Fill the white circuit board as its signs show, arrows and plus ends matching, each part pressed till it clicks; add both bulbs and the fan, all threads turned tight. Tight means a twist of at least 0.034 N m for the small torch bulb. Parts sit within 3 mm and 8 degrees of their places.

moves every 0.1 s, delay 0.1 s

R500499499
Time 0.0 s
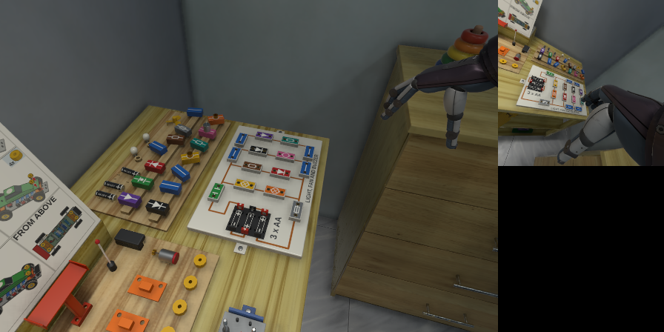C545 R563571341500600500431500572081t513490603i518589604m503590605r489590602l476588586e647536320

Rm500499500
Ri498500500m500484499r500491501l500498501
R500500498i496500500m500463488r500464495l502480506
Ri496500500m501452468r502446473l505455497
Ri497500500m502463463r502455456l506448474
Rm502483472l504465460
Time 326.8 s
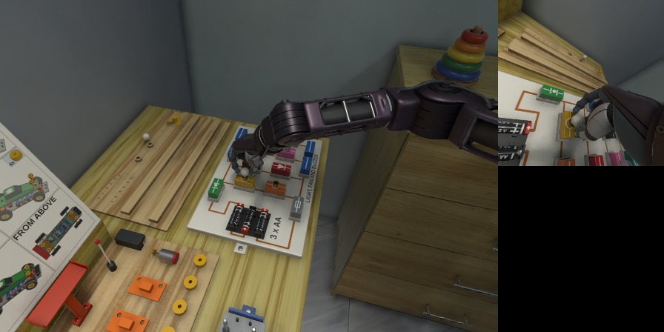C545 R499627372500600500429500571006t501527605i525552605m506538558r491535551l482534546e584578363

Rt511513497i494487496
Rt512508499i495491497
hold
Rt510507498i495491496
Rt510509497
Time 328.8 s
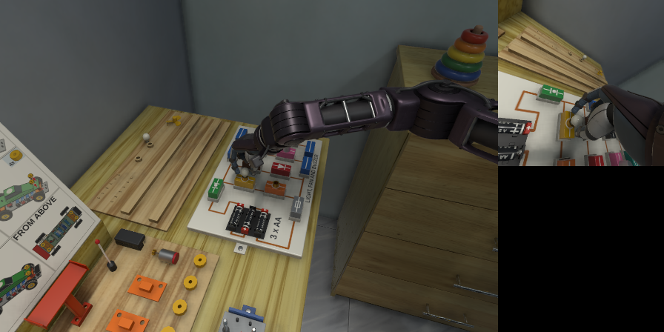C545 R499627372500600500429500571003t501529604i525551605m506538558r491535551l482534546e584578363

Rt510512498i493488496
Rt511507499i495491497
Ri496491497
Rt511509497i496491496
R501500499t510510497
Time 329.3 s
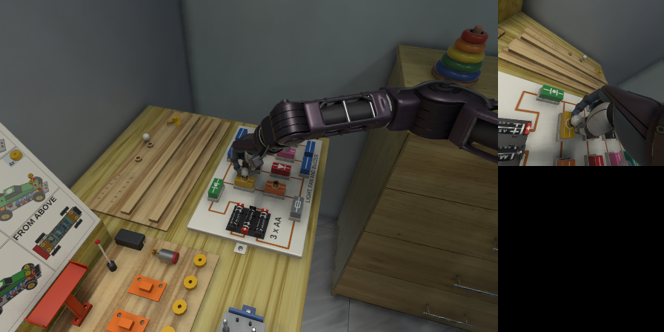C545 R499627372500600500429500571002t505530605i521549606m506538558r491535551l482534546e584578363

Rt510511496i495489495
Rt510512495
hold
Ri499487496
Rt506514495
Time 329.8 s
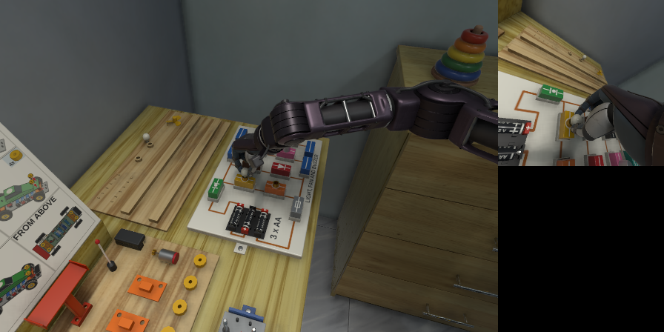C545 R499627372500600500429500571006t512527604i515552605m506538558r491535551l482534546e584578363

Rt501498500i497502500
Rt501495500i498505500
Rt499495500i500505500
Rt494498500i505502500
Rt489502500i510498500
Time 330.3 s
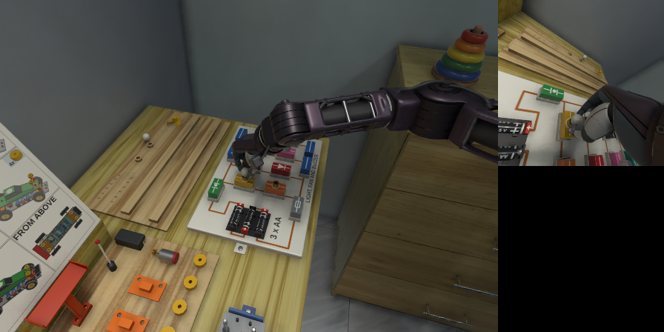C545 R499627372500600500429500571012t514523604i513557606m506538558r491535551l482534546e584578363

Rt487505500i512495500
Rt491507499i508494499
Rt499509499i502492498
Rt507512499i496489497
Rt510513498i493487496
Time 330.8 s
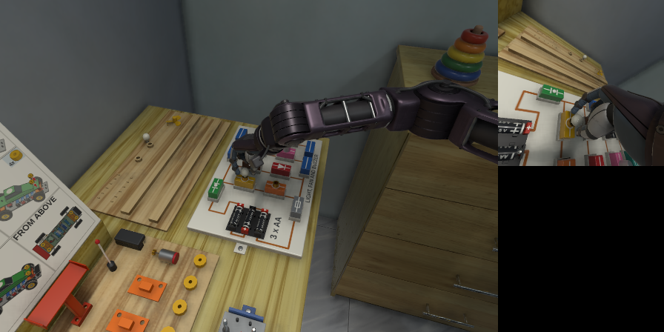C545 R499627372500600500429500571000t502531604i525549605m506538558r491535551l482534546e584578363

Rt511507499i495491497
Ri495491497
Rt511508498
Rt510509497i495491496
Rt510510496
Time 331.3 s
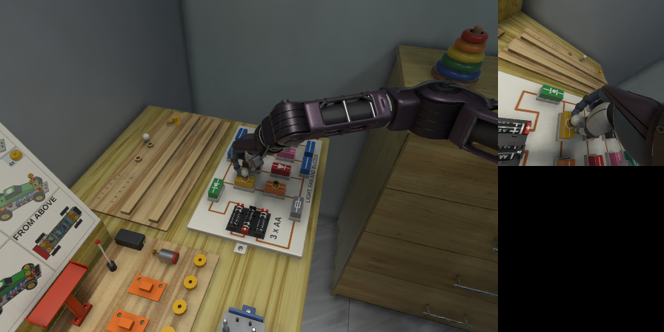C545 R499627372500600500429500571002t506530605i521550606m506538558r491535551l482534546e584578363

Rt510511495i495489495
Rt509512495
Rt508513495i497488495
Ri499487496
Rt502499500i498501500
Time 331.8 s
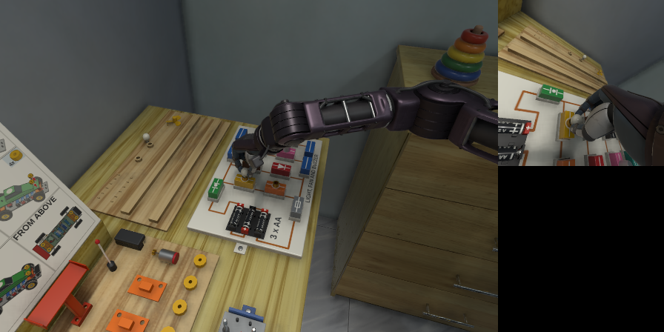C545 R499627372500600500429500571006t513527604i514552605m506538558r491535551l482534546e584578363

Rt500496500i499504500
Rt499495500i499505500
R500500499t496497500i503503500
Rt491500500i508500500
Rt487504500i512496500
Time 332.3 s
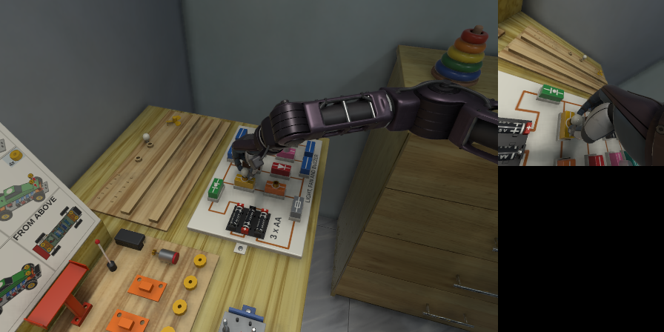C545 R499627372500600500429500571013t512523604i514557605m506538558r491535551l482534546e584578363

Rt489506500i511494500
Rt496508499i505493499
Rt504511499i498490498
Rt509513498i493487496
Rt511508499i494490497
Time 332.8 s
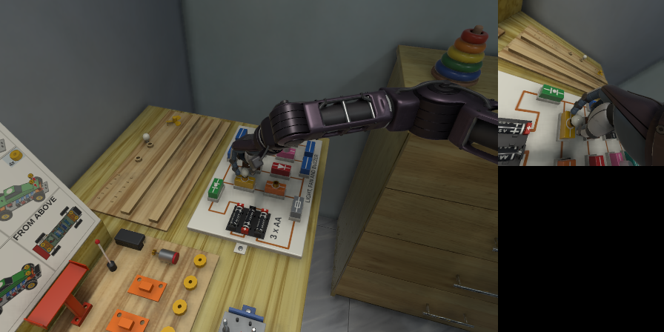C545 R499627372500600500429500571000t502531604i524548605m506538558r491535551l482534546e584578363

hold
Rt511508498i496492497
Rt510509497i496491496
Rt510510496i495490495
Rt510511495
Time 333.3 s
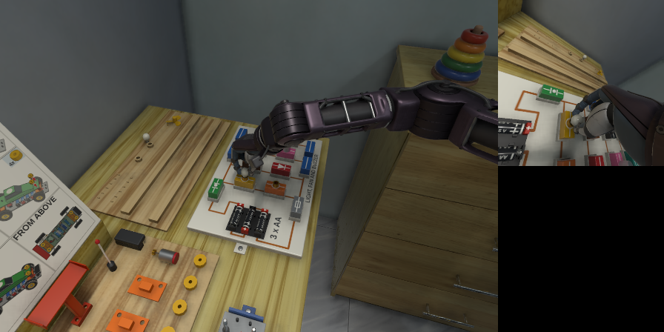C545 R499627372500600500429500571003t507529605i520550605m506538558r491535551l482534546e584578363

Rt509513495i496489495
Rt508514495i497488496
Rt507514495
Rt503500500i498501500
Rt501497500i499503500
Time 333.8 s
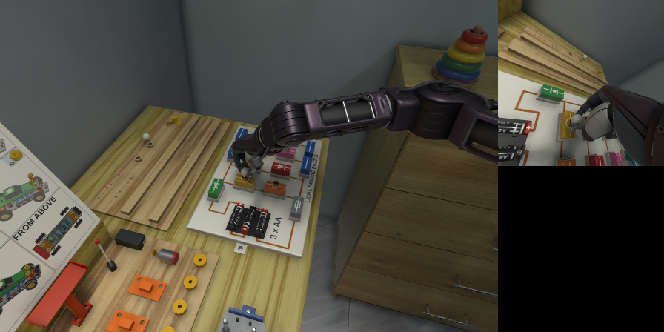C545 R499627372500600500429500571006t514527604i513552605m506538558r491535551l482534546e584578363

Rt500496500i499505500
Rt498497500i501504500
Rt493499500i506501500
Rt488502500i511497500
Rt487505500i512494500
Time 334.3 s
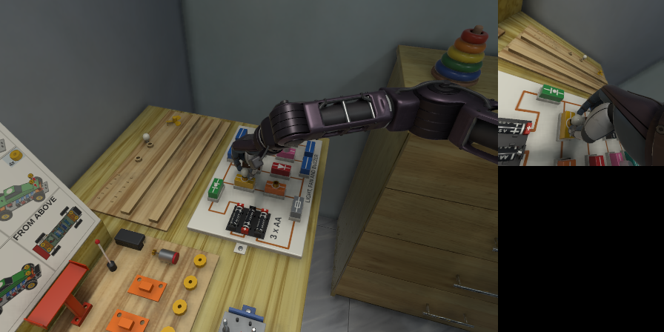C545 R499627372500600500429500571012t510523605i516557606m506538558r491535551l482534546e584578363

Rt492507499i507493499
Rt501510499i500491498
Rt509512498i495488497
Rt511513498i494488496
Rt511508499i495492497
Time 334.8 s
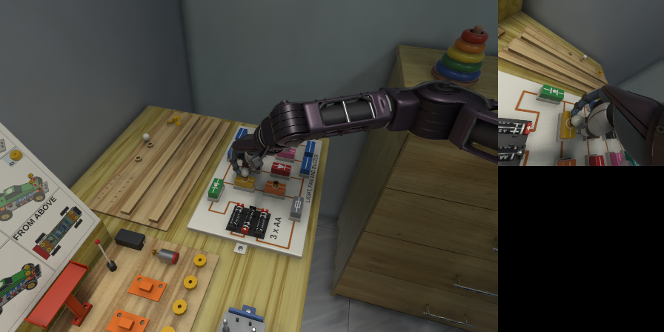C545 R499627372500600500429500571000t503532604i523547605m506538558r491535551l482534546e584578363

hold
Rt511508498i495492497
Rt510509497i495491496
Rt510510496
Rt510512495i496489495
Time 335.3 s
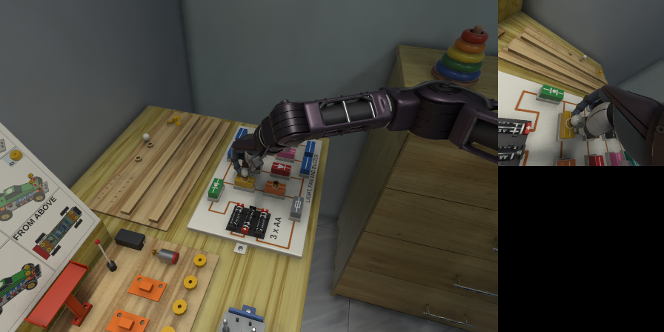C545 R499627372500600500429500571004t507528605i519551606m506538558r491535551l482534546e584578363

Rt509513495
Rt508514495i497488496
Rt507514495
Rt502499499i498502500
Rt501496500i500505500
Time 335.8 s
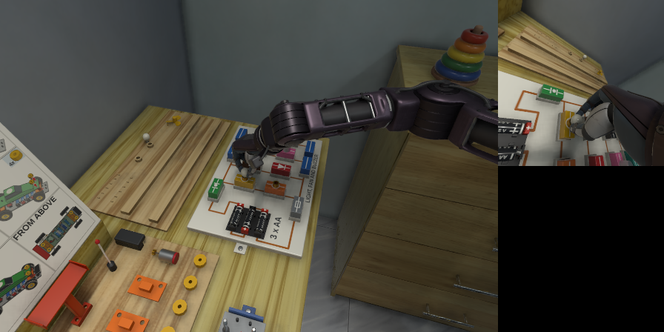C545 R499627372500600500429500571006t514527605i513552605m506538558r491535551l482534546e584578363

Rt499496500
Rt495497500i504503500
Rt490501500i509499500
Rt487504500i512495500
Rt490507500i509494500
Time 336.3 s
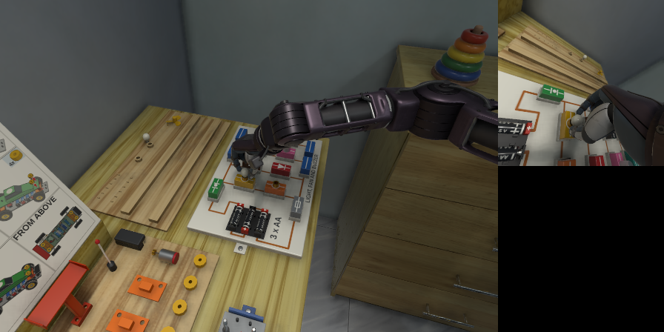C545 R499627372500600500429500571011t508523605i519556606m506538558r491535551l482534546e584578363

Rt497508499i503492499
Rt505511499i496489498
Rt510513498i494487496
Rt512508499i495491497
hold
